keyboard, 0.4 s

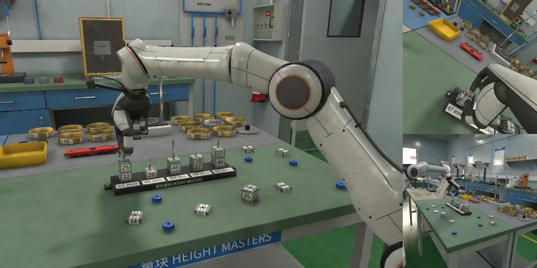R -220 339 916, 2 99 -16, -36 16 92, 15, tips 24 42 155, 25 92 156, 9 64 89, -14 60 80, -31 60 72. Base. Camera 1219, 0 29 96, 100 -1 0

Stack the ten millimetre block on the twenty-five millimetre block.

> a1 f3 w1 k1 q1 x15 thumb 2 18 -9 index 4 -17 -9 middle 0 0 1 ring 1 0 1 little 0 0 2
